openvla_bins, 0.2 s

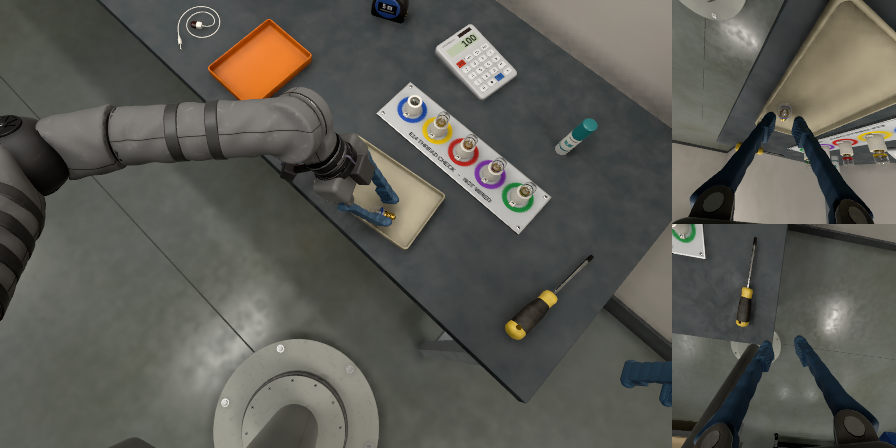R 393 197 515, 0 27 96, 90 42 -12, 34. L 85 -27 728, 55 41 73, 32 -91 26, 27. Camera 1531, 0 -28 -96

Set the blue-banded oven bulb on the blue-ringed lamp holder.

128 128 128 128 128 128 69 128 129 133 128 128 128 55
